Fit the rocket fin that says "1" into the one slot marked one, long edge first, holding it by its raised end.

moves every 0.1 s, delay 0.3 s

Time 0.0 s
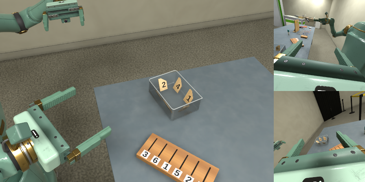C545 R480594326573506568566518427110e406640248 L442607431523506403403504477110e369641497

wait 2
R502499499502501502500
R506499498505502505500
R510498497509502508500
R513498497512503510500 L499499500
R517498496515504513500
R521497497518505516500
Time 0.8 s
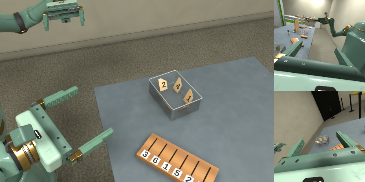C545 R482594326574507567564525427110e407640249 L442607431523506403403504477110e369641497

R524496498521506519500
R526496500524506522500
R528495503526506524500e528499517
R529494507528507525500e530495519
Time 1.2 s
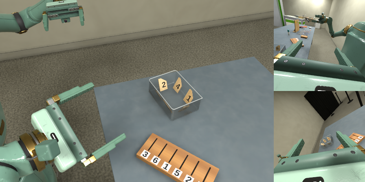C545 R490593324576507564551554433110e412642252 L442606431523506403403504477110e369641497

R530492511529508527500e532491521
R530490515530508528500e534487523
R530488522529508529500e537482526
R531491536524505528500e539477531
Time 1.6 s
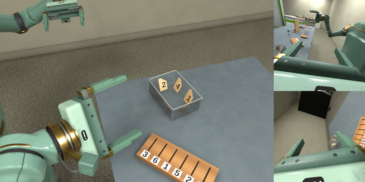C545 R502591327579511561519589459110e424642260 L442606431523507403403504477110e369642497

R531501557510498521500e539473537
R526516578493487511500e536473542
R518528590480479501500e531472544
R510532590474475495500e526469545
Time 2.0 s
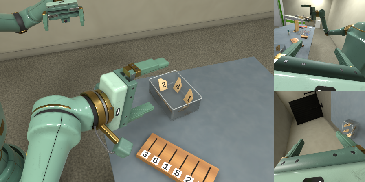C545 R517588343575523562475597494110e444631276 L442606431523507403403504477110e369641497

R505532583472475491500e522466545
R502531573472477489500e517464543
R503529561472480487500e513462542
R506523547472482485500e508461540
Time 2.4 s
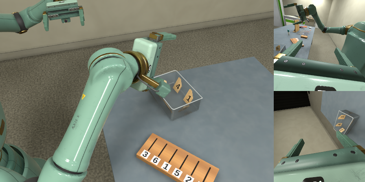C545 R523599376557542571482590460110e454622290 L442607431523506403403504477110e369641497

R509517533473484484500e503462537
R513510522474487483500e499463534
R517503512475490483500e496466532
R519496503477492483500e495469527
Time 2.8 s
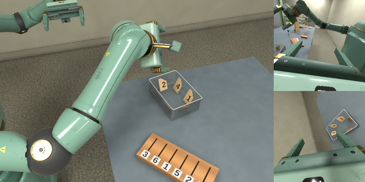C545 R525610400547561564514567427110e459606309 L442607431523506403403504477110e369642497

R520488498480493484500e492471522
R519483494482495485500e491476519
R516481492485497486500e493480515
R514482492488498489500e493484512
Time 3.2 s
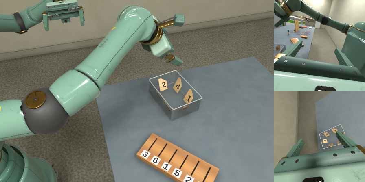C545 R533611405555568548537532413110e458591322 L442607431523506403403504477110e369642497

R511483493490499491500e494487511
R507487495493499494500e495492507
R503492497e497495503
R501497498499500499500
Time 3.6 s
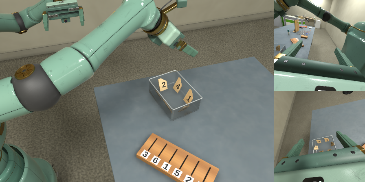C545 R540602401567565536544504410110e454581330 L442607431523506403403504477110e369641497

hold
hold
hold
hold
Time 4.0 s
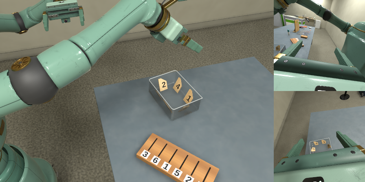C545 R541600401568565534545500411110e454580331 L442607431523506403403504477110e369641497

hold
R499499499
hold
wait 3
R500501500
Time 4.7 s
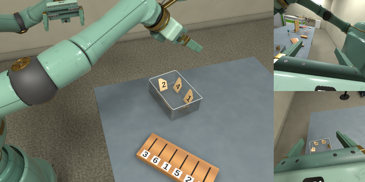C545 R541600401568565534545500411110e454579331 L442607431523506403403504477110e369641497

R500503500e502504499 Le502502501
R500506500e502506496
R500508500e504507496 L500498500e505505502
R500509500e504508496 Le506506503
R499511500e506510495 Le506507503
R500513500e507512494 Le507509504
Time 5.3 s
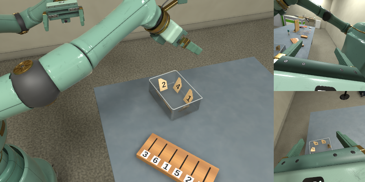C545 R541603401568565534545500411110e454581331 L442607431523506403403504477110e369642497

R500515499e507514493 Le508510504
R500517500e508516493 Le510511505
R500517500e508516493 Le511511505
R499520500e509518493 Le512512505
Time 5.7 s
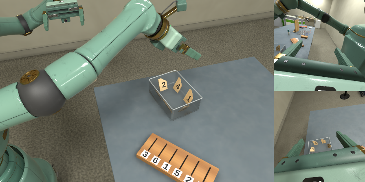C545 R541608401568565534545500411110e457585329 L442606431523507403403504477110e372645498

R499520500e509518493 Le512512505
R500521499e510519493 Le513511505
R500522499e510520493 Le513511506
R499522500e510521493 Le514511506
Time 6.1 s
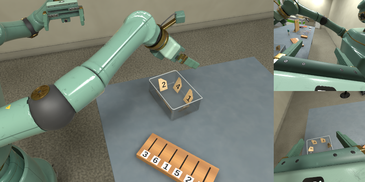C545 R541617401568565534545500411110e460592325 L442606431523507403403504478110e376650501

R499522500e510521494 L500498500e515511506
R499521500e510520494 Le515510505
R499522500e510521494 Le514510505
R499522500e510521495 Le513510505
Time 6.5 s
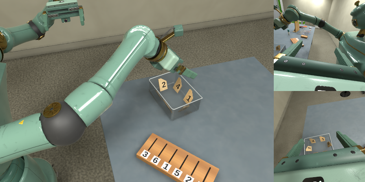C545 R542626401568565534545500410110e465601322 L442606431523507403403504478110e382654503

R500520500e510520495 L500500500e513509505
R500518500e509519495 Le514509505
R499518500e510520495 Le515509504
R499518500e510520495 Le515509504
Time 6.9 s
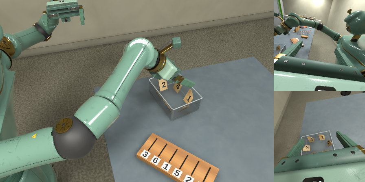C545 R542636401568565534545500411110e469610319 L442606431523507403403504478110e388658505

R499516499e509519496 Le515508504
R499515499e509518496 L499500499e515508504
R499513500e508516497 Le513507503
R499511500e507514498 L500500500e511506502
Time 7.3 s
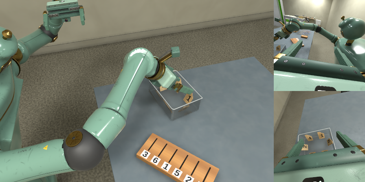C545 R542644401568564534545500411110e473618317 L442606431523507403403504478110e394662507

R498508500e505511498 Le508505501
R498507499e504510498 Le506504501
R499505500e503508498
R499503500e503507500
